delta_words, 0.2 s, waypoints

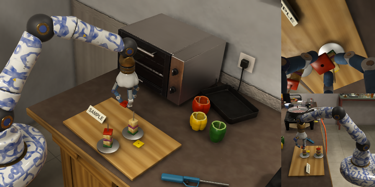R -11 904 1239, 2 100 0, 97 -2 -25, 33, tips 0 -28 146, 18 10 144, -22 13 145. Camera 1058, 3 57 82, 100 -5 0

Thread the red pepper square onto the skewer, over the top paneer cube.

R right 20 up 34 near 24 cw 1 close 15t500503499i501501500m503496499
